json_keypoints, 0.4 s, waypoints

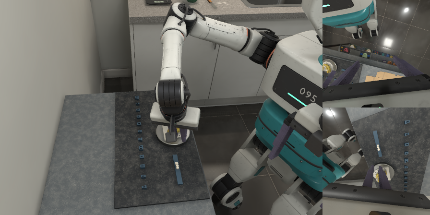R 419 -176 956, -29 -15 -95, 69 -71 -10, 17. L 322 137 1094, 0 0 -100, 0 100 0, 128. Camera 746 226 1584, -38 -61 -70, -86 51 3
{"right": {"points": [453.8, -158.0, 1069.7, 406.5, -162.4, 957.9, 432.2, -188.9, 954.3]}, "left": {"points": [321.9, 136.6, 1213.7, 321.9, 210.6, 1093.8, 321.9, 62.6, 1093.7]}}

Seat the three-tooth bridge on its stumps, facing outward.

{"right": {"points": [457.4, -127.7, 1033.7, 436.1, -122.4, 914.3, 469.5, -138.7, 913.4]}, "left": {"points": [322.1, 136.6, 1213.7, 322.1, 210.6, 1093.7, 322.0, 62.6, 1093.7]}}
